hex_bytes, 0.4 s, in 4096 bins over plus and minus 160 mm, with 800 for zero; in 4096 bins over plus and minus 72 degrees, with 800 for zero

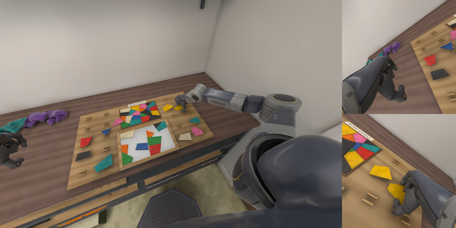R 58 565 535, -11 99 -5, -39 0 92, 29, tips 16 16 108, 16 78 109, 6 43 74, -10 40 66, -21 39 59. L -527 406 159, 0 100 0, 51 0 -86, 31, tips 16 -15 107, 16 -78 108, 6 -44 74, -10 -40 66, -21 -39 59. Base. Camera 1416, 0 76 65, 100 0 0

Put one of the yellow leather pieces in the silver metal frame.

7FE80A831800800800AF88008008008058067EB80080080F800800811800800800800800800800800800ADE800800800800800800800800800800800800800800800800800800
